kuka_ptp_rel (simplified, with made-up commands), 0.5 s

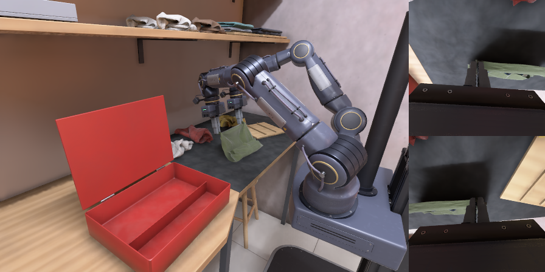R joints -9 43 -4 72 -13 83 18, 517 -180 105, -26 3 -97, -11 -99 0, 3. L joints -18 59 12 53 -23 92 27, 537 12 106, -25 3 -97, -11 -99 0, 3. Torso joints 440. Base. Camera 57 845 471, 51 -77 -38, -83 -56 2

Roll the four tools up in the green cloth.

R: PTP_REL {A1 -1.13, A2 -4.02, A3 0.08, A4 4.97, A5 0.01, A6 -0.62, A7 1.21}
R: GRIP(5.9)
L: PTP_REL {A1 -0.29, A2 -4.22, A3 0.34, A4 6.13, A5 0.75, A6 -1.49, A7 1.74}
L: GRIP(5.5)
